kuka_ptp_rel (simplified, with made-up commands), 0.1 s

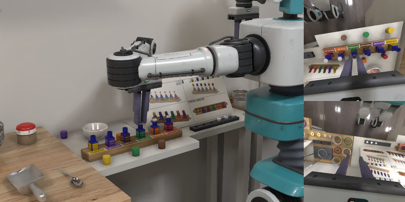R joints 116 39 -91 94 -69 104 -123, 450 -190 262, 0 0 -100, 0 100 0, 38. L joints 83 79 -82 125 83 -86 47, 389 341 78, 14 0 -99, -1 100 0, 16. Torso joints 380. Base. Camera -768 1040 554, 80 -52 -29, -55 -84 -2

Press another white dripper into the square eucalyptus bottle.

L: GRIP(30.5)
